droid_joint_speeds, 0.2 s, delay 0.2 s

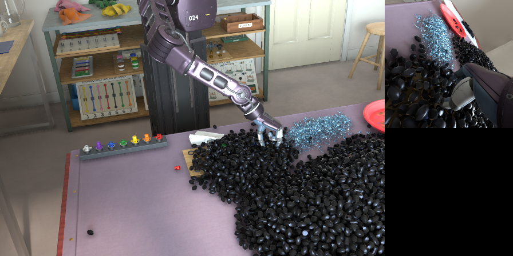R joints 74 24 -116 74 63 -19 14, 555 -30 31, 11 -7 -99, 56 83 0, 20, tips 12 15 104, 12 59 106, 5 37 63, -8 34 56, -18 33 50. Torso joints 663. Base. Camera 1402 -781 733, -76 42 -49, 52 85 -7

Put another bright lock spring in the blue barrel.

[0.07, 0.03, -0.02, 0.04, 0.10, -0.01, -0.06, 0.87, 0.005, -0.016, -0.006, 0.006, -0.014, -0.005, 0.002, 0.000, -0.008, 0.000, 0.000, -0.005, -0.001, 0.000, -0.005, 0.000, 0.000, 0.000, 0.00]
